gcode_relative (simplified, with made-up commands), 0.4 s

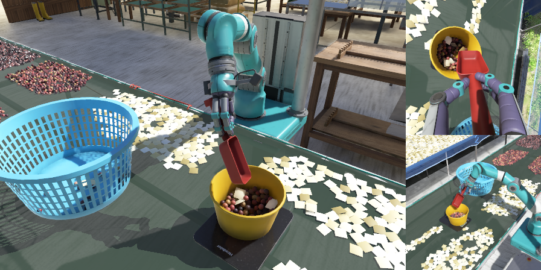R 582 237 249, 37 40 -84, 86 18 47, 10, tips 0 -12 121, 10 9 122, -10 16 122. Camera 1053 545 608, -65 -52 -55, -62 79 -2

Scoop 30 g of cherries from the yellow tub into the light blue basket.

G91 G1 X3.8 Y-0.8 Z-3.2 A-0.1 B-1.0 C1.9 S0.0
M100 (thumb) 0.0 -7.3 5.4
M100 (index) 0.0 5.9 2.9
M100 (middle) 0.0 4.5 3.9
